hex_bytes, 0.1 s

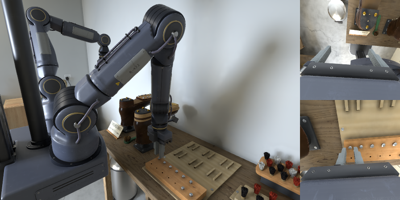R 39 418 616, 0 100 0, 62 0 -78, 21. L -270 133 977, 0 100 0, 63 0 -78, 110. Base. Camera 473, 0 27 96, 100 0 0

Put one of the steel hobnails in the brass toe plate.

800800840800800800CE0800800800800800800000800800800
